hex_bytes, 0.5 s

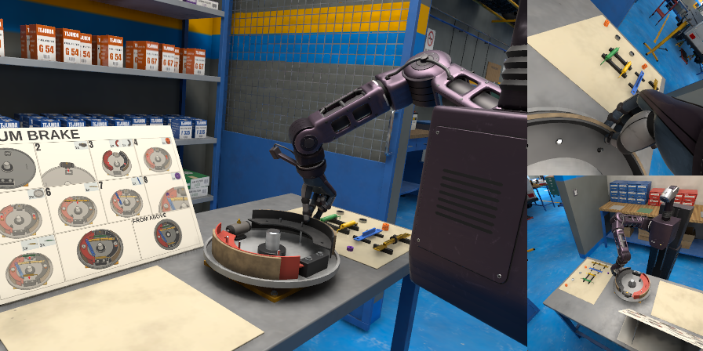R 129 291 901, -13 98 -15, 68 20 71, 2, tips 11 32 104, 21 46 105, 4 47 105, -9 36 47, -18 35 43. Base. Camera 378, 2 22 98, 100 -8 0

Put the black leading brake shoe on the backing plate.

8098228967FB7FD8BFFF28008008007F87EF7F6800800800800800800800800800800800800
